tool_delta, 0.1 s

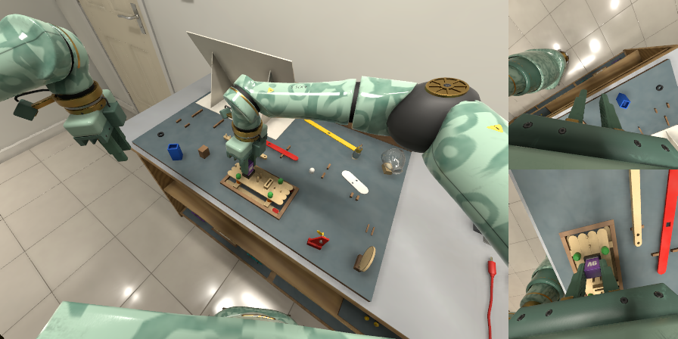R -16 427 351, 0 100 0, 58 0 82, 25. L -305 326 312, 0 100 0, -18 0 98, 25. Base. Camera 513, 0 78 62, 100 0 0

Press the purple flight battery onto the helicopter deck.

R500501501499499500511 L497505504500500493520 B500500500
